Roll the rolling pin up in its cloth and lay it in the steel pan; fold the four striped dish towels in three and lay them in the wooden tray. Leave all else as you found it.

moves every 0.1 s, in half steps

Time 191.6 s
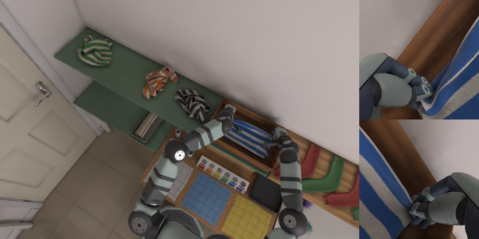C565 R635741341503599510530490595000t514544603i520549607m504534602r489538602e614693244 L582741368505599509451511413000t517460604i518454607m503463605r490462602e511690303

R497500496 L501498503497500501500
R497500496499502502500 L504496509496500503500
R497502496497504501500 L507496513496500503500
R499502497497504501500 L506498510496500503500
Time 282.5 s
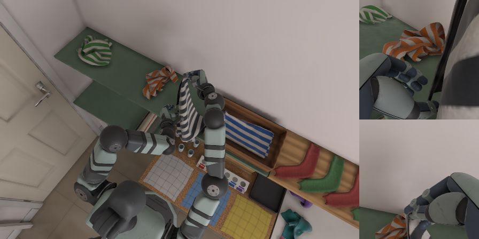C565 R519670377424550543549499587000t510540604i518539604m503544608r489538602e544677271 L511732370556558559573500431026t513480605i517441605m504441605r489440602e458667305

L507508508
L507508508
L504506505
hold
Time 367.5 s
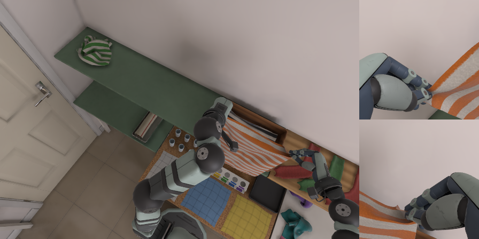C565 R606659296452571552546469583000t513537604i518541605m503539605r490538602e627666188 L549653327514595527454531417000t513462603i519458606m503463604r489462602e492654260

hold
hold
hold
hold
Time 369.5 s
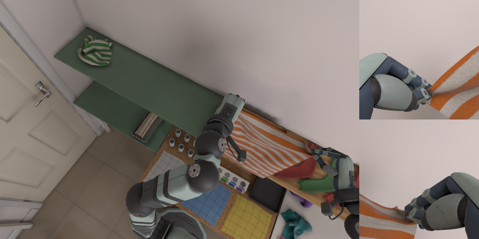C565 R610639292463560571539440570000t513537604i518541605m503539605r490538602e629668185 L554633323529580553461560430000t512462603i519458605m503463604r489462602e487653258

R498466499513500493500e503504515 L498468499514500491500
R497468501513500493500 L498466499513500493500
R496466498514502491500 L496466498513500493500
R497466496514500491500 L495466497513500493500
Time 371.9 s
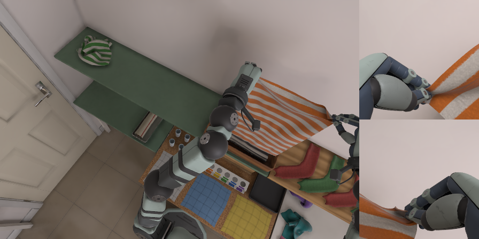C565 R622627313471544585529419551000t513537604i518541605m503539605r490538602e627669203 L566621345539559571472581449000t512461603i519458605m503463604r489462602e498658267

R498528499496500503500 L496528498
R498518499497500501500 L498518499
hold
L496502498499500502500
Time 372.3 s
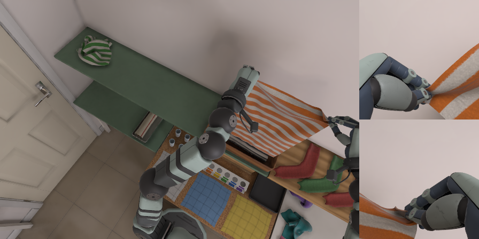C565 R622630313471545585529420552000t513537604i518541605m503539605r490538602e629671202 L566624345539560570471580448000t512461603i519458605m503463604r489462602e495658269

L496500498
hold
hold
R496498495
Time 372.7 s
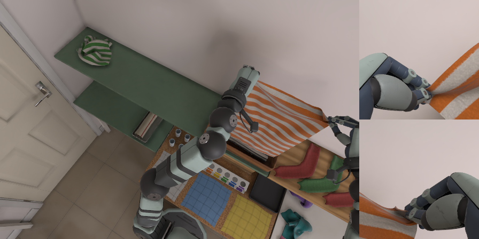C565 R622630314471545584529420552000t513537604i518541605m503539605r490538602e629671202 L566624345539560570470580448000t512461603i519458605m503463604r489462602e495658268

hold
hold
hold
hold
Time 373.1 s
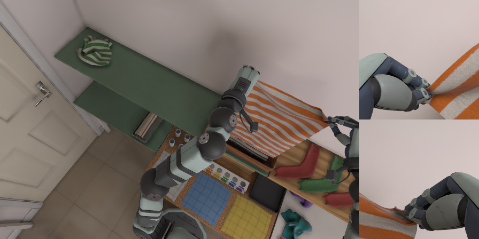C565 R622630313471545585529420552000t513537604i518541605m503539605r490538602e629670202 L566624345539560570470580447000t512461603i519458605m503463604r489462602e495658268

hold
hold
hold
hold
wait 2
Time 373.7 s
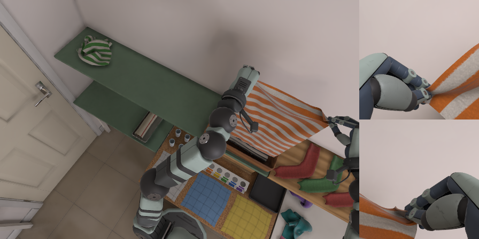C565 R622630313471545585529420552000t513537604i518541605m503539605r490538602e629670202 L566624345539560570470580447000t512461603i519458605m503463604r489462602e495658268

hold
hold
hold
hold
R496512491499500502500 L495510493498500499500
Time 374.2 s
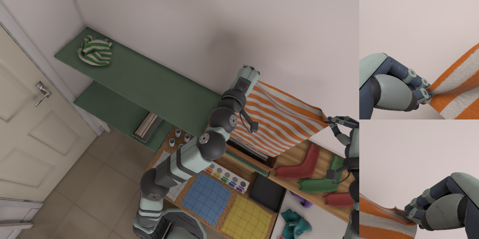C565 R622630313471545585529420552000t513537604i518541605m503539605r490538602e629670202 L566624345539560570470580447000t512461603i519458605m503463604r489462602e495658268

R491524486497500501500 L493522487497500501500
R493530487495500502500 L492530489496500503500
R495530493494500503500 L495532493494500503500
R499528502 L499528502
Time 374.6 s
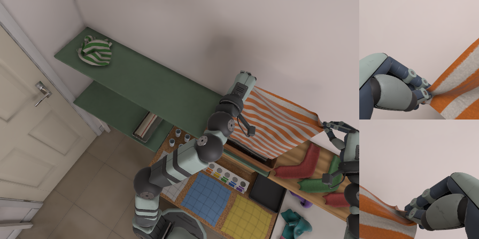C565 R621636311470547583531422555000t513537604i518541605m503539605r490538602e632672199 L565630343538563568469578445000t512461603i519458605m503463604r489462602e490658269

R505526512497500501500e511514513 L505526512496500503500
R510520519497500501500 L509522521
R512518525 L512520525497502501500
R510516524497500501500 L512518525
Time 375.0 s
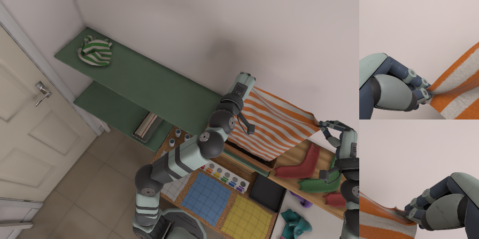C565 R623641315470548582532424556000t513537604i518541605m503539605r490538602e633674201 L567635347537565566468576444000t512461603i519458605m503463604r489462602e491659272

R509514521 L509516521
R509514521 L509516521499500502500
R511516522500500500500 L509516521
R513516523499500502500 L513518523
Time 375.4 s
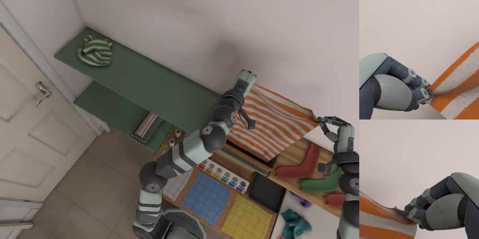C565 R626645321469549582532424557000t513537604i518541605m503539605r490538602e633676205 L570639352537566566467575443000t512461603i519458605m503463604r489462602e494661275

R513518523 L513516523498500499500
R510516524 L512518525
R511516522498500499500 L510518524
R510516519 L508518523500500500500
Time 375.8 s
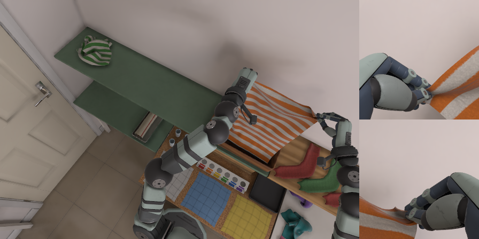C565 R629648325469549581532425558000t513537604i518541605m503539605r490538602e633677209 L573642357537566565467575442000t512461603i519458605m503463604r489462602e498663277

R510518519499500502500 L509518521499498502500
R507520520 L510520519
R510522519 L511522517
R510522519 L509522521
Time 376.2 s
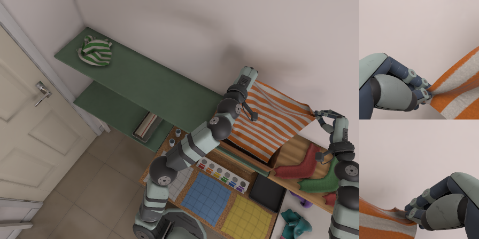C565 R632653331468550581533426559000t513537604i518541605m503539605r490538602e633679213 L576647363536567565467574442000t512461603i519458605m503463604r489462602e501665280

R508520518 L509522521498500499500
R507522520 L507522520
R508520518498500499500 L507522520
R508522518 L507522520
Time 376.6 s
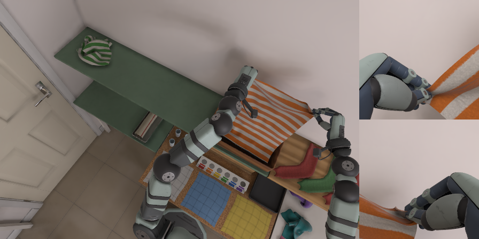C565 R635658335468550580533426559000t513537604i518541605m503539605r490538602e633682217 L579652368536567564467574441000t512461603i519458605m503463604r489462602e504668283

R508520518 L510522519
R508522518 L510522519499500502500
R509522516499500502500 L510522519
R509524516496500503500 L508524515497500501500
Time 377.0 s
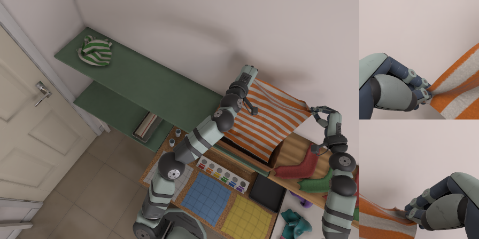C565 R637663340468551580533427560000t513537604i518542605m503539605r490538602e633684221 L581657373536568564467573440000t512461603i519458605m503463604r489462602e507671285

R507524513496500503500 L505526512495500502500
R501528507491500504500 L501526507491500504500
R501530503487500507500 L499530502487500507500
R499530502486500509500 L500532500487500507500
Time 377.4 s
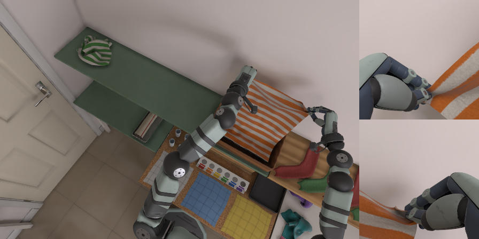C565 R638668342467554577535431563000t513537604i518542605m503539605r490538602e632685223 L583662375534572560465569437000t512461603i519458605m503463604r489462602e512673286

R500530500486502509500 L498532499486500509500
R496528495485500508500 L495530493484500509500
R492524489485500508500 L491524484485500508500e531514496
R488522480484500509500 L485524476485500508500e522508496
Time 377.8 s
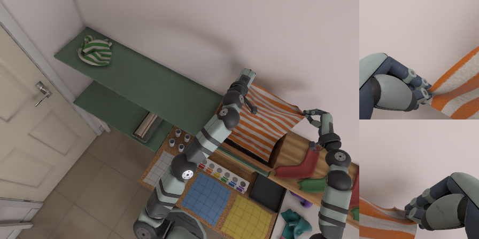C565 R638675342463560571539441571000t513537604i518542605m503539605r490538602e631685224 L583669374529581551461559429000t512461603i519458605m503463604r489462602e518676285

R485520476484500509500 L482524474484500509500e519506494
R485520476484500509500 L483522473484500509500
R485522478482500508500 L482522474484500509500
R486522479482500508500 L484524475482500508500
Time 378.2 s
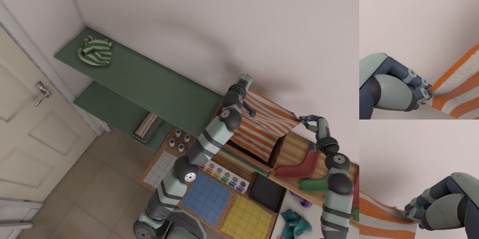C565 R636680337459566563543453577000t513537604i518542606m503539605r490538602e632683221 L580674370523588541457547423000t512461603i519458605m503463604r489462602e520676283

R486520479484500509500 L484524475481500510500
R486520479484500509500 L484524475484500509500
R486520479484500509500 L485524474484500509500
R485522478484500509500 L482522474484500509500
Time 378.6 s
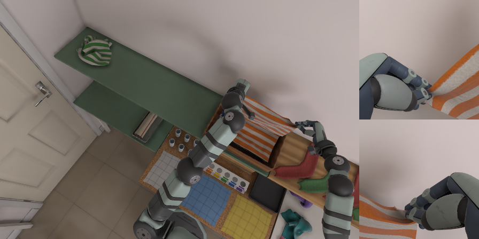C565 R633685333454570555546466582000t513537604i518542606m503539605r490538602e632682219 L577679365517594529454534418000t512461603i519458605m503463604r489462602e523676282

R485522478484500509500 L482522474484500509500
R485520476485500508500 L484522475485500508500
R485520478486500506500e502504501 L484524475487500507500
R485520478487498507500 L482524474487500507500
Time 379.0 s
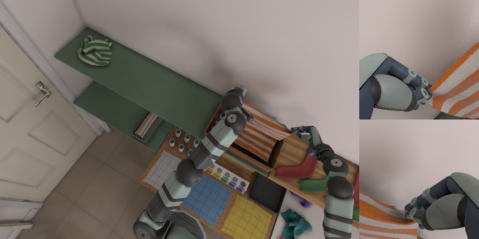C565 R631690328450573547548478585000t513538604i518542606m503539605r490538602e633681217 L575684360511598519452522415000t512461603i519458605m503463604r489462602e522675281

R485522478487498507500 L483522473487500507500
R487520477487500507500 L483522473487500507500
R485520476487500507500 L483522473487500507500
R485518478487500507500 L482522474487500507500
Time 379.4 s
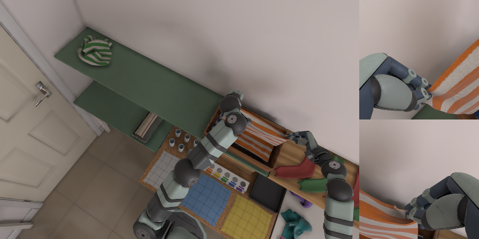C565 R628695324446574540548488587000t513538604i518542606m503538605r490538602e634682215 L572689355506599510451512413000t512461603i519458605m503463604r489462602e520673280

R485518481488500505500 L483522477489500508500
R491512486494500503500 L488514484493500505500
R495504493496500503500
hold
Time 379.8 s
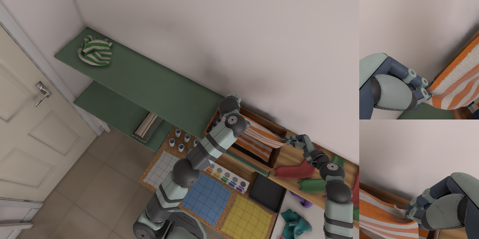C565 R627697321443574536549495587000t513538604i518542606m503538605r490538602e635682214 L570691352502600504451505413000t512461603i519458605m503463604r489462602e519672280

hold
hold
hold
hold
R495498497 L494502494
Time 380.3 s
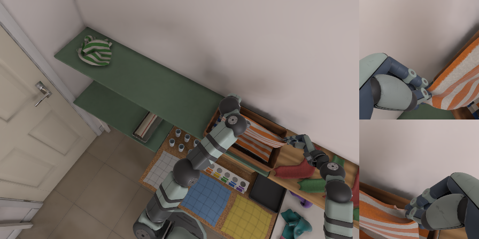C565 R627697321443574536549495587000t513538604i518542606m503538605r490538602e635682214 L570691352502600505451505413000t512461603i519458605m503463604r489462602e519672280

hold
hold
hold
hold
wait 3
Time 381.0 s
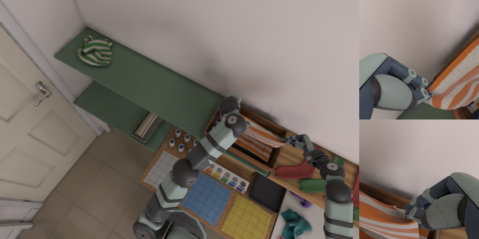C565 R627697321443574536549495587000t513538604i518542606m503538605r490538602e635681214 L570692352502600505451505413000t512461603i519458605m503463604r489462602e519672280

R495512493501500498500 L495516493
R496524486500500496500 L496528486
R495530484 L496530482501500498500
R493528483500500496500 L497528480
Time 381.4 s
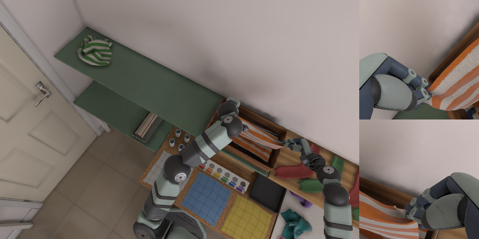C565 R626702319445575536549494587000t513538604i518542606m503538605r490538602e637683211 L570697350503600505451506413000t512461603i519458605m503463604r489462602e511670283

R493528483 L496530482503500499500
R496528486500500496500 L499530486503500499500
R500528496500500496500 L502528496504500497500
R503526504501500494500 L504528509504500497500
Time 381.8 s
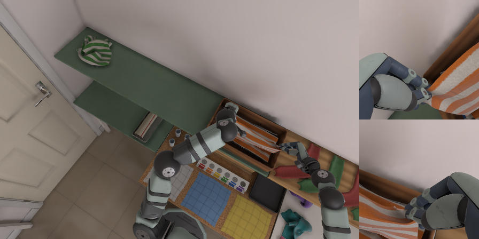C565 R626708317448577536548492587000t513538604i518542606m503538605r490538602e640686208 L571703348504600508451509413000t512461603i519458605m503463604r489462602e503670286

R504524509504502493500 L507528517505500496500
R501524510504502493500 L507528517505500496500
R502524508504500493500 L506526514506500497500
R504522509502500492500 L506526514505500498500
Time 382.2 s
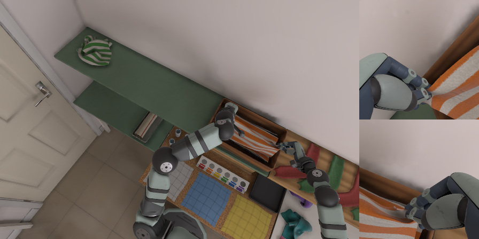C565 R628714320452579539548487587000t513538604i518542606m503538605r490538602e641688209 L573709352507599511452513414000t512461603i519458605m503463604r489462602e501673289

R505522512501502494500 L508524515
R506520514499502493500 L508524518503500499500
R506520514498500495500 L508524518
R506518514498500495500 L508524518501500498500
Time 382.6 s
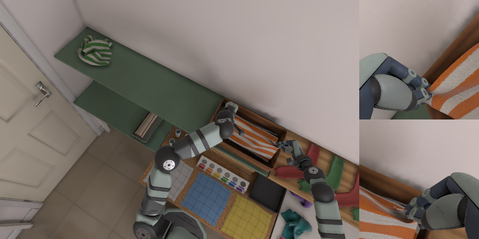C565 R630719323455581538548486586000t513538604i518542606m503538605r490538602e641689212 L575714357507599513452514414000t512461603i519458605m503463604r489462602e503676292

R506520514498500495500 L508524518501500498500
R508518515498502495500 L508522518
R508518515498502495500 L507524517
R506518514498500495500 L508524515
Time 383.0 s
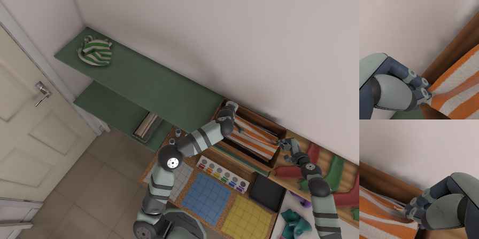C565 R632723327459583538548485586000t513538604i518542606m503538605r490538602e640690215 L578719361508599513452515414000t512461603i519458605m503463604r489462602e506679294

R506518514497500494500 L508524518
R505516516497502494500 L508524518
R505516516495502493500 L508526518
R506516514495502493500 L507524517499500502500
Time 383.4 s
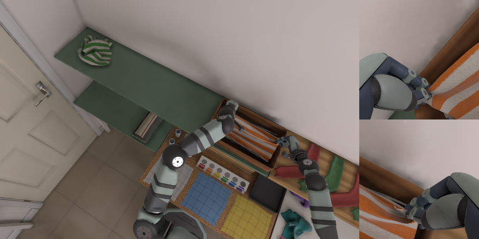C565 R633727330463586535548485586000t513538604i518542606m503538605r490538602e637690220 L580725365507599513452515414000t512461603i519458605m503463604r489462602e509683296

R506516514492502494500 L508524515
R506516514492502494500 L509524516497500501500
R506516514490502493500 L508526515495500502500
R506514514490502493500 L508524515496500503500
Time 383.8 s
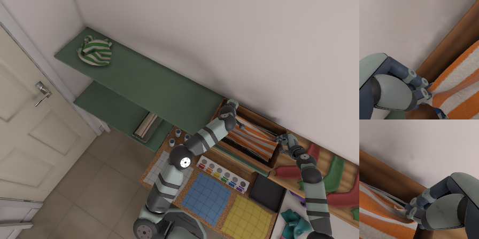C565 R635730333467589531549488587000t513538604i518542606m503538605r490538602e634690226 L582730369506599510451512413000t512461603i519458605m503463604r489462602e516688296

R502508508494500494500 L504514509
hold
hold
hold
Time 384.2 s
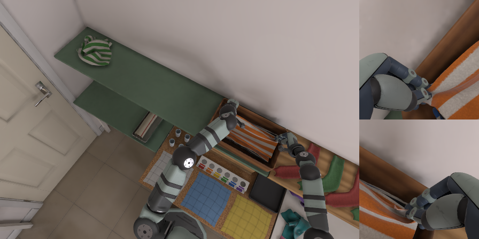C565 R636732335469591528548489587000t513538604i518542606m503538605r490538602e632690228 L583732371505599510451511413000t512461603i519458605m503463604r489462602e519690296

hold
hold
hold
R498500499
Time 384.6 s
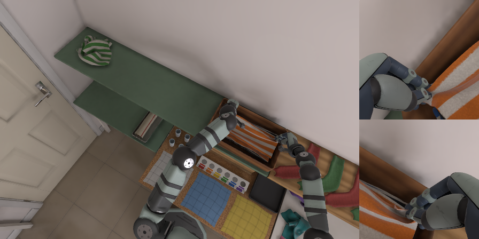C565 R636732335469591529548489587000t513538604i518542606m503538605r490538602e632690228 L583732371505599510451511413000t512461603i519458605m503463604r489462602e519690296

L496500495498500499500
hold
R497498496
hold
R499498497499508502500
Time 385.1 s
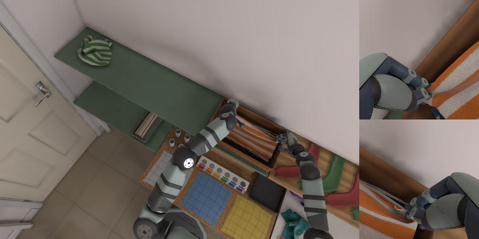C565 R636732335469591529548489587000t513538604i518542606m503538605r490538602e632690228 L583731370506599509451511413000t512461603i519458605m503463604r489462602e519690296

R498498499497520505500
R496496498496528507500
R496496498498532508500
R496496498498534508500e485504519
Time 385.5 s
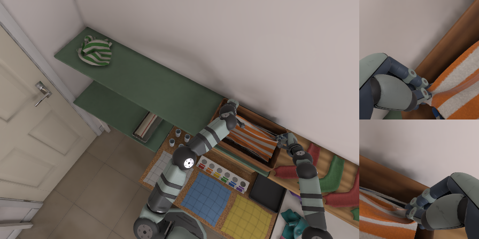C565 R636731335470590532564493577000t513538604i518542606m503538605r490538602e629689230 L583732371506599509451511413000t512461603i519458605m503463604r489462602e519690296

R498496499497534510500
R499498497497532510500
R499498497496532507500
R499498497496532507500
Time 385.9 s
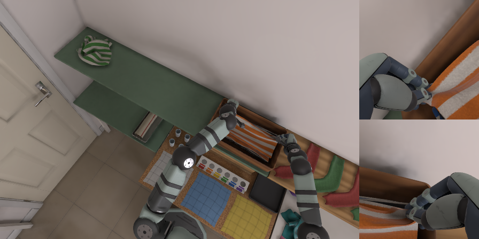C565 R637731335473589537580499559000t513538604i518542606m503538605r490538602e626688233 L583732371506599509451511413000t512461603i519458605m503463604r489462602e519690296

R496496498498532508500
R496496498498532508500
R498496499497532510500
R498498499497534510500
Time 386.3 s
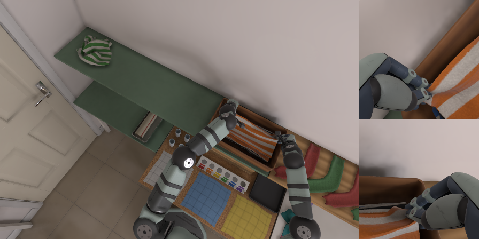C565 R637730336477588542592506539000t513538604i518542606m503538605r490538602e619688239 L583732371506599509451511413000t512461603i519458605m503463604r489462602e519690296

R499500497496534507500
R497500496496532507500
R499498497498532508500
R497496496499526506500
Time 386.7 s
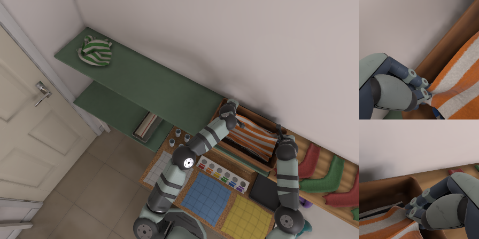C565 R637730337482588545598512515000t513538604i518543606m503538604r490538602e607690247 L583732371506599509451511413000t512461603i519458605m503463604r489462602e519690296

hold
R497498494
R500500491500500500500
hold
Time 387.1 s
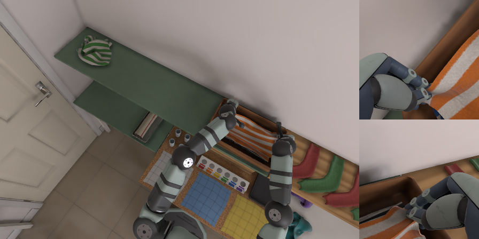C565 R637729337484588545599513510000t513538604i519543606m503538604r490538602e603692250 L583732371506599509451511413000t512461603i519458605m503463604r489462602e519690296

hold
hold
hold
hold
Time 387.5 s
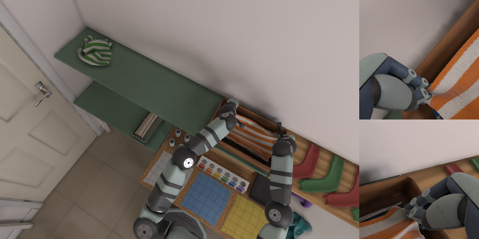C565 R637730337483588545599513510000t513538604i519543606m503538604r490538602e603692250 L583732371506599509451511413000t512461603i519458605m503463604r489462602e519690296

Rt503526485m501494496 Lt504475486i496520490m501506497r500500501
Rt502516491i498488494m500500498r499505500 Lt503486493i498511495m501499499r500494501
Rt500497499i500505500m500512501r500510500 Lt501505499i500495499m500487501r499486501
Rt499485501i499512500m500518502r500516500 Lt500518501i499486500m499483501r500482500
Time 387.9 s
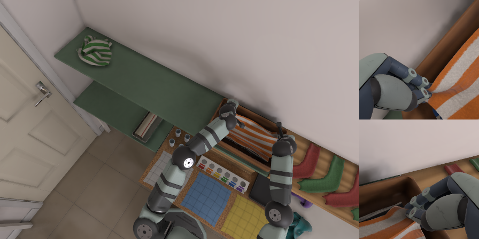C565 R637730337483588545599513510000t514538603i519544606m503541604r489543602e603692250 L583732371506599509451511413000t513460602i520456606m504460604r489456603e519690296

Rt499482502i499514500m501517501r500511500 Lt500522502i498486499m499480501r500489500
Rt500484501i498511499m501512500r500509500 Lt500520502i498486499m500485500r501491499
Rt500494500i499505499m500504499 Lt500508501i499493500m500493500
Ri500501500 Lt500501500i500498500m500499500
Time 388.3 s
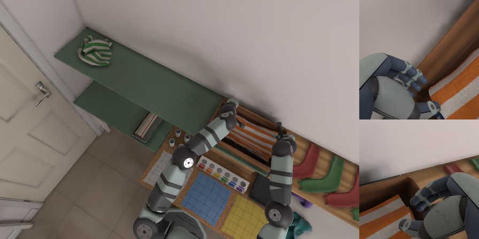C565 R637730337484588545599513510023t513521604i518557605m504558605r489555602e603692250 L583732371506599509451511413028t513481604i518441605m503441605r489443602e519690296

Rt500501500m500499500
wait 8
L498498495
hold
hold
